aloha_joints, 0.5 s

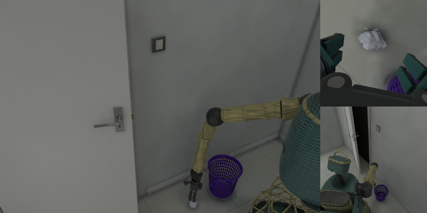R joints 73 5 9 69 -63 -8 61, 627 -211 121, -1 -1 -100, -10 -99 1, 112. Torso joints 464. Camera 503 1138 1829, 23 -79 -57, -96 -28 0
[1.274, 0.082, 0.152, 1.212, -1.093, -0.144, 1.071, 1.00, 0.464]

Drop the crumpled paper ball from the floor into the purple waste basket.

[1.222, 0.074, 0.148, 1.136, -0.923, -0.146, 1.262, 1.00, 0.464]
